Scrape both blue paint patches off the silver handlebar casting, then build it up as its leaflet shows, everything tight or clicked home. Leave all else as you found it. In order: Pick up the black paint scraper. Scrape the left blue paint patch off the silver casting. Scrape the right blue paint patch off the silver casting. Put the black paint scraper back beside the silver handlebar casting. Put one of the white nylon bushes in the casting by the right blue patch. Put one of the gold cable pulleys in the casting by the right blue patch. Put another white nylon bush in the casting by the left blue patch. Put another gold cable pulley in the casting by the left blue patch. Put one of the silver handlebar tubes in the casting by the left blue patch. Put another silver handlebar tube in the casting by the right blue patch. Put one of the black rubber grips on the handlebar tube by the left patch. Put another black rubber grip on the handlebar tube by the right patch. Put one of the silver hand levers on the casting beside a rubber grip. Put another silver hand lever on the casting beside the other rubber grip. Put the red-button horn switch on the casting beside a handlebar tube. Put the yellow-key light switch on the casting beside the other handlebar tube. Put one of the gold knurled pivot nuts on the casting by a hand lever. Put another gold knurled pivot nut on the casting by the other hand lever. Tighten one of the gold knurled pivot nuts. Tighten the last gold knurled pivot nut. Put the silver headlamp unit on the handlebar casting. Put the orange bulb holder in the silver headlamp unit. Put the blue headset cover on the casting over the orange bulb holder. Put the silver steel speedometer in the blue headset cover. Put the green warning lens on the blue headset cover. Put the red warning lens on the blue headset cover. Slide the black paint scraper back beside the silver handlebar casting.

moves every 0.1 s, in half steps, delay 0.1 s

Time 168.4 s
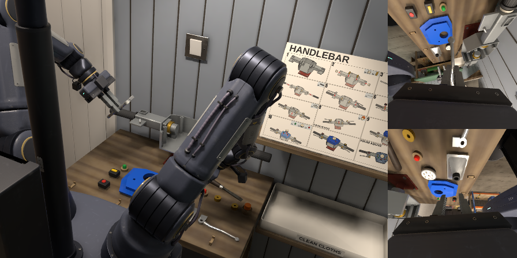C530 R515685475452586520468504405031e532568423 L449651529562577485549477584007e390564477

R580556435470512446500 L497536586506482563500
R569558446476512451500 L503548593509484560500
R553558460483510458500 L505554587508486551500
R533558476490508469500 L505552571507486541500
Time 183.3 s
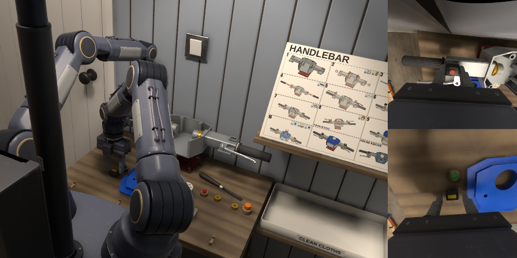C530 R445709520500600500591500459049e477598470 L465672570500600500591500459033e423593507

R500510498500502500460
R500502498500502500460
R500500498500500500460
hold
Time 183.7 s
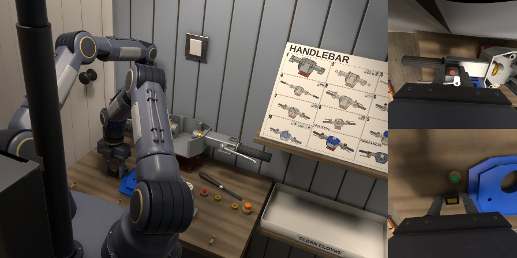C530 R445713520500600500591500458049e476601471 L465672570500600500591500459033e423593506

hold
R500498496502500500465
R500494496
R500474498 L500506496
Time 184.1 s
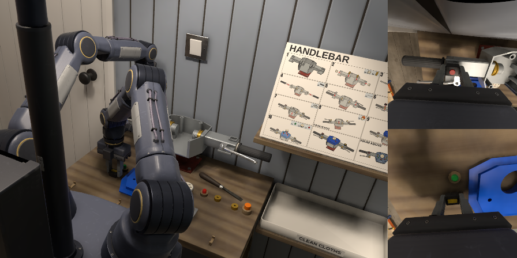C530 R445713520500600500591500458033e476600471 L465672570500600500591500459033e423593506

R502452498 L500516496
R510442497 L499522496
R525442497498500502500 L499528496
R548440502 L499530496
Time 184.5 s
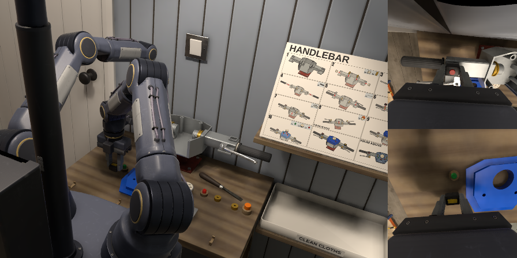C530 R446704520500600501591500458033e478595468 L465672570500600500591500459033e423594507

R568438504
R584438504498500500500
R592440505 L499526496
R598442506 L499510496
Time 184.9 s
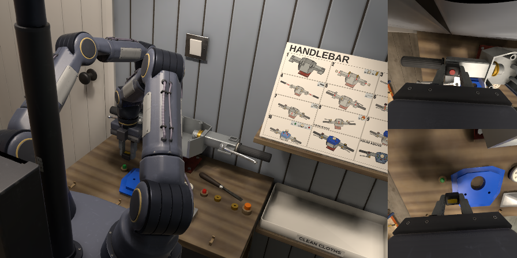C530 R459691520499600499591501458033e489587464 L465672570500600500591500459033e423594507

R596446508e565478478 L499494496
R598446508 L499490496
R600448506500498500500
R598452504
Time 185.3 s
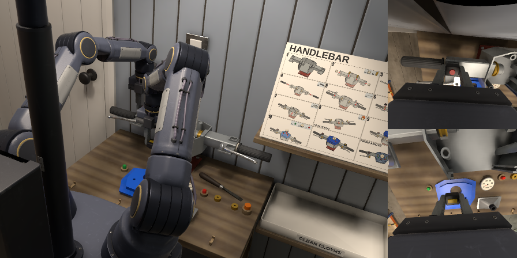C530 R484678523499600499591500459033e506580457 L465672570500600500591500459033e423593507

R602454506
R602458508
R603460511
R603464511502502498500
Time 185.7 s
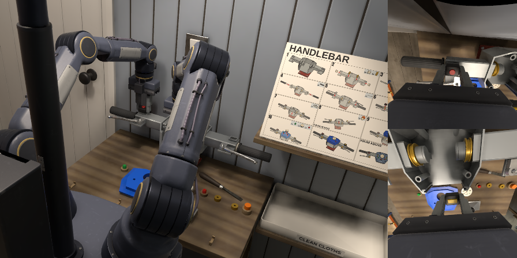C530 R503670525499600499591501459033e514579454 L465672570500600500591500459033e423593507

R603468511
R605470513
R605474513
R601482512500500498500
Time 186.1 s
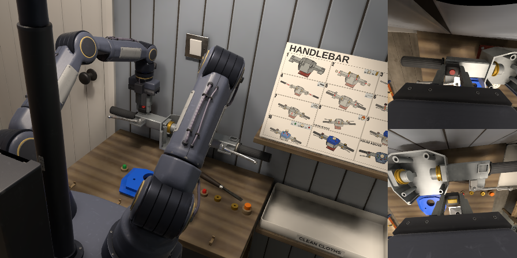C530 R529662528499600500591501458033e524582453 L465672570500600500591500459033e423593507

R591490511
R569502509
R546514506
R524530503
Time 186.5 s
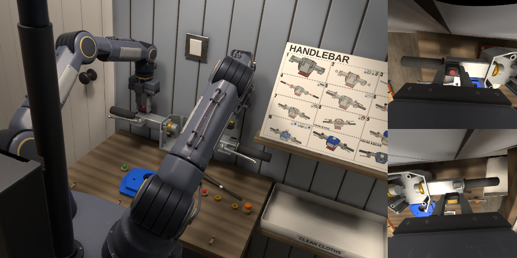C530 R547661531500600499591500458033e529589456 L465672570500600500591500459033e423593506

R510538499
R502526496
hold
hold
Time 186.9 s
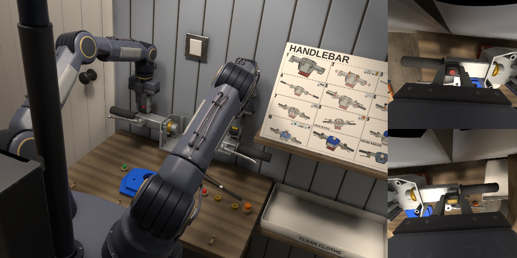C530 R550667532500600499591500459033e530591457 L465672570500600500591500459033e423593506

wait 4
R497498496
hold
hold
hold
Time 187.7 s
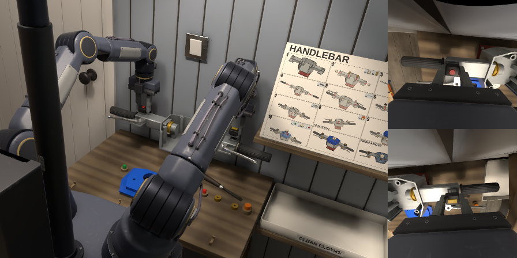C530 R549667531500600500591500458033e530591457 L465672570500600500591500459033e423593507

L499490496500500500513
hold
hold
hold
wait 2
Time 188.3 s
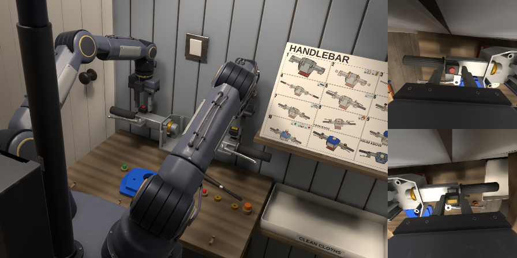C530 R549667531500600500591500458033e530591457 L465671570500600500591500459046e423593506

R500506500 L499490496
R502514500 L501462494500500502500
R502518498 L512456485500496502500
R500518496 L526478467500492502500
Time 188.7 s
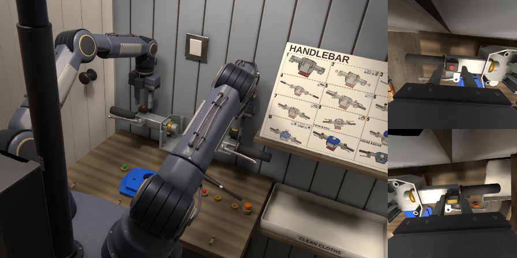C530 R550669532500600500591500458033e530592457 L466666569500600500591500459046e423592506

R500512498 L543494447501490504500
L559498431501490504500
L566500421502492502492
L569502418502492502500
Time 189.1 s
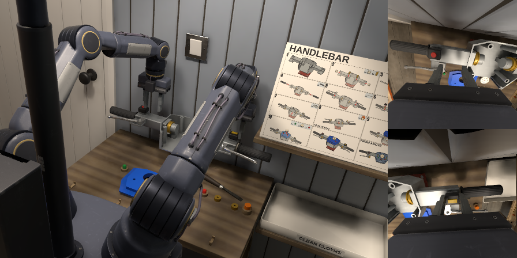C530 R550672532500600500591500458033e531593458 L477665557497600500594503466046e427587500

L569502416502492502500
L571504414502492500500
L569508416504492499500
L569512418504492499500
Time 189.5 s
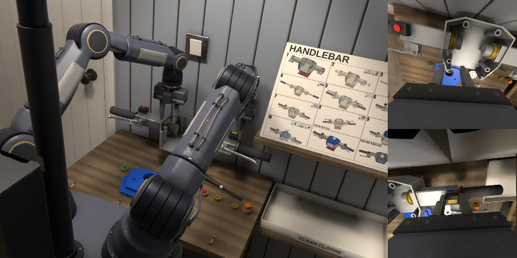C530 R550672532500600500591500458033e531593458 L494666537496600503596505473038e437582490

L569518418506492497500
L566524421508490497500
L568532422509490495500
L567540428507492495500
